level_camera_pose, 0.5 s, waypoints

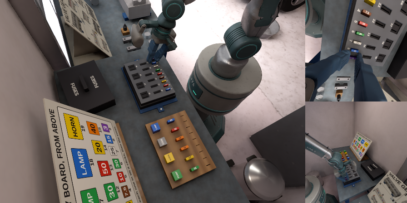R 34 604 545, -24 97 -10, -89 -26 -38, 17. Camera 1524, 6 88 48, 100 -7 0
R508651386476597490411474462017

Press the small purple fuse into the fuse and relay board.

R508651386476597490411474463032
